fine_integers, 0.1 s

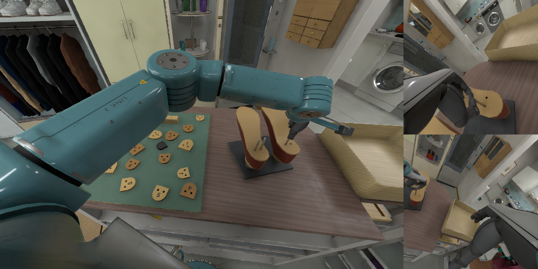R 420 -379 403, 0 0 -100, 100 0 0, 96, tips 15 -12 123, 21 106 124, 4 106 125. L 582 -75 164, 5 -2 -100, -99 10 -5, 0, tips 18 -36 106, 19 -53 108, 7 -44 66. Base. Head 27 45. Camera 132 37 511, 64 32 -70, 45 -89 0
41955,-37898,40311,-22220,-22189,-2,9600,1504,-1200,12308,2122,10562,12426,404,10631,12533,58248,-7458,16353,-20906,23102,-752,0,1790,-3580,10626,1896,-5288,10782,678,-4386,6597,0,0,0,4635,7781

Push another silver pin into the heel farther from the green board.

41948,-37914,40304,-22224,-22189,4,9600,1500,-1198,12309,2123,10560,12426,403,10630,12534,58224,-7468,16255,-20902,23111,-741,13,1778,-3359,10621,1892,-5464,10791,673,-4386,6586,0,-2,0,4610,7775
